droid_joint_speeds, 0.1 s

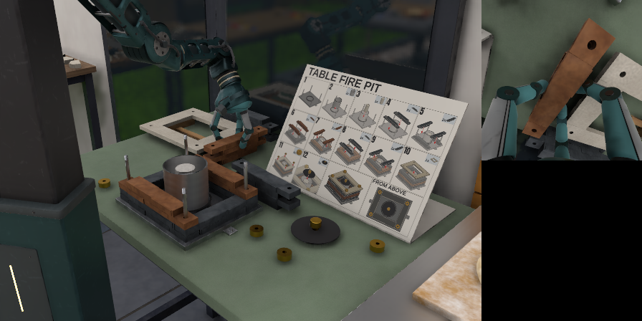R joints 20 35 45 -38 -92 -73, 489 -218 49, 0 0 -100, 57 82 0, 43, tips 0 -33 153, 24 14 151, -24 14 151. Torso joints 833. Base. Camera -743 -545 603, 87 22 -44, 24 -97 -2

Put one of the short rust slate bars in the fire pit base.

[-0.01, -0.01, 0.06, 0.00, -0.04, -0.02, 0.81, 0.000, 0.000, 0.000, 0.000, -0.010, -0.001, 0.000, 0.000, 0.000, 0.000, 0.000, 0.000, 0.00]
